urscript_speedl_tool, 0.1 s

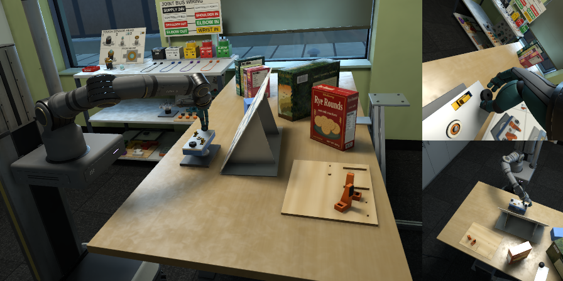R -71 488 1215, 1 100 -2, 8 2 100, 31, tips 13 17 105, 20 60 105, 5 61 105. Base. Camera 586, -4 41 91, 100 9 0

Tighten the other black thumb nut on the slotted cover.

speedl(in_tool([-0.003, 0.001, 0.003, -0.05, -0.02, -0.68]), a=5)
rq_move(156)
set_thumb([0.000, 0.000, 0.000])
set_index([0.000, 0.000, 0.000])
set_middle([0.000, 0.000, 0.000])
set_base([0.000, 0.000, 0.00])
